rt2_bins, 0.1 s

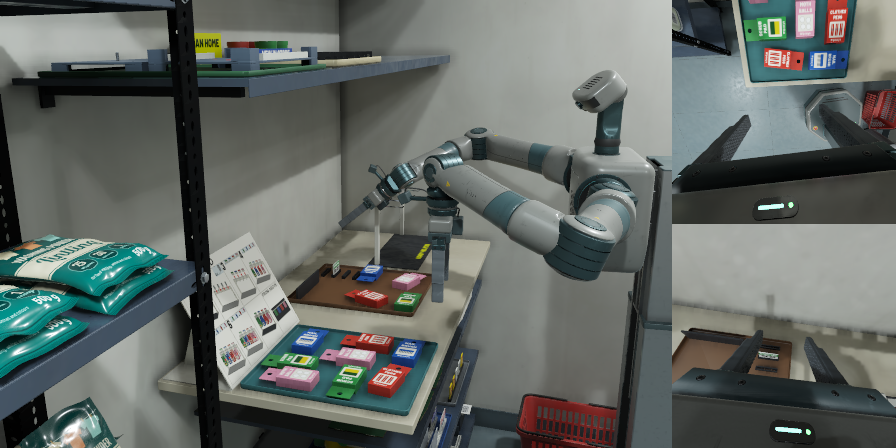R 833 -308 197, 76 -7 -64, -9 -100 0, 77. L 444 460 267, 0 0 -100, 0 -100 0, 128. Base. Camera 333 1854 788, 23 -94 -26, -97 -24 -2

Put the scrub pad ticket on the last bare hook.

0 131 133 110 128 128 128 101 128 128 128 128 128 128 0 128 128 128
